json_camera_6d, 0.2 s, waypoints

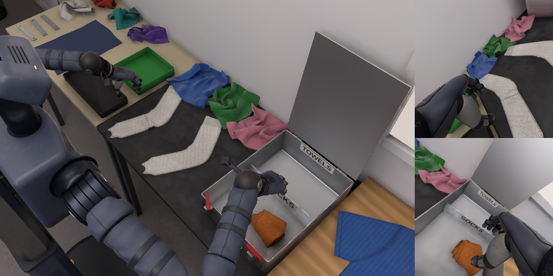R 177 173 1211, 1 61 79, 75 -53 39, 72, tips 15 5 125, 21 91 126, 4 93 125, -12 93 122, -27 89 109. L -306 -178 1529, 1 61 79, -85 42 -31, 50, tips 15 -14 124, 21 -79 125, 4 -79 125, -12 -80 121, -28 -82 109. Base. Camera 2062, -1 -61 -79
{"right": {"position": [0.177, 0.173, 1.211], "rotation": [-0.659, -0.590, 0.466, 0.752, -0.529, 0.393], "gripper": 0.072, "thumb": [0.015, 0.005, 0.125], "index": [0.021, 0.091, 0.126], "middle": [0.004, 0.093, 0.125], "ring": [-0.012, 0.093, 0.122], "little": [-0.027, 0.089, 0.109]}, "left": {"position": [-0.306, -0.178, 1.529], "rotation": [0.525, 0.671, -0.524, -0.851, 0.423, -0.311], "gripper": 0.050, "thumb": [0.015, -0.014, 0.124], "index": [0.021, -0.079, 0.125], "middle": [0.004, -0.079, 0.125], "ring": [-0.012, -0.080, 0.121], "little": [-0.028, -0.082, 0.109]}, "base": [0.000, 0.000, 0.000]}

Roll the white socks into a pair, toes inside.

{"right": {"position": [0.143, 0.153, 1.225], "rotation": [-0.728, -0.537, 0.426, 0.685, -0.583, 0.436], "gripper": 0.053, "thumb": [0.015, 0.015, 0.125], "index": [0.021, 0.081, 0.126], "middle": [0.004, 0.081, 0.125], "ring": [-0.012, 0.081, 0.122], "little": [-0.027, 0.085, 0.109]}, "left": {"position": [-0.306, -0.178, 1.529], "rotation": [0.525, 0.671, -0.524, -0.851, 0.423, -0.311], "gripper": 0.050, "thumb": [0.015, -0.015, 0.124], "index": [0.021, -0.080, 0.125], "middle": [0.004, -0.079, 0.125], "ring": [-0.012, -0.079, 0.121], "little": [-0.028, -0.082, 0.109]}, "base": [0.000, 0.000, 0.000]}
